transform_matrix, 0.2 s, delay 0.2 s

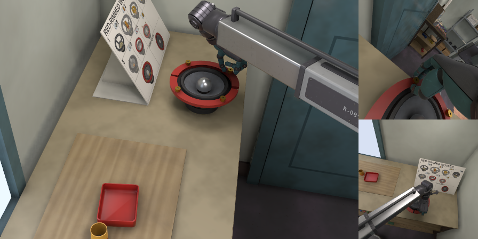R 611 -405 116, 0 -1 -100, -95 -31 0, 23, tips 15 29 122, 24 66 123, 6 66 123, -9 32 78, -18 32 70. Base. Camera 366 818 1059, 23 -68 -70, -92 -37 7
matrix: 0.306 -0.952 0.003 0.611 -0.952 -0.306 -0.013 -0.405 0.013 0.002 -1.000 0.116; gripper: 0.023; thumb: 0.015 0.029 0.122; index: 0.024 0.066 0.123; middle: 0.006 0.066 0.123; ring: -0.009 0.032 0.078; little: -0.018 0.032 0.070
base: 0.000 0.000 0.000

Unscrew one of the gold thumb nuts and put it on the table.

matrix: 0.234 -0.972 -0.012 0.611 -0.972 -0.234 -0.004 -0.405 0.001 0.012 -1.000 0.116; gripper: 0.020; thumb: 0.015 0.032 0.122; index: 0.024 0.064 0.123; middle: 0.006 0.064 0.123; ring: -0.009 0.031 0.078
